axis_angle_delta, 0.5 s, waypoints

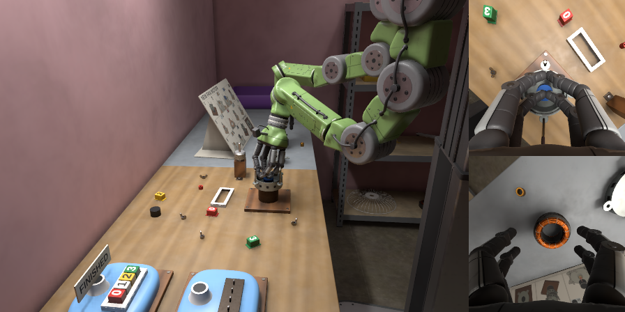R 459 -511 79, 0 0 -100, 37 93 0, 97, tips 18 -56 146, 18 56 146, -18 56 147, -18 -56 146. L 425 12 103, 21 27 -94, 80 -60 1, 0, tips 18 5 147, 18 -8 147, -18 -8 146, -18 4 145. Base. Camera 214 987 563, 28 -89 -37, -96 -28 -4

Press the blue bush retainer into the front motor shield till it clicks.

right position: 0.0 0.0 0.0; rotation: 0.20 0.98 0.00 0.1; gripper: 9.6; thumb: 0.0 0.0 0.0; index: 0.0 0.0 0.0; middle: 0.0 0.0 0.0; ring: 0.0 0.0 0.0
left position: -0.3 0.2 -2.2; rotation: 0.52 0.85 -0.05 0.6; thumb: 0.0 -0.4 -0.2; index: 0.0 0.6 -0.2; middle: 0.0 0.4 -0.1; ring: 0.0 -0.2 0.0
base: 0.0 0.0 0.0
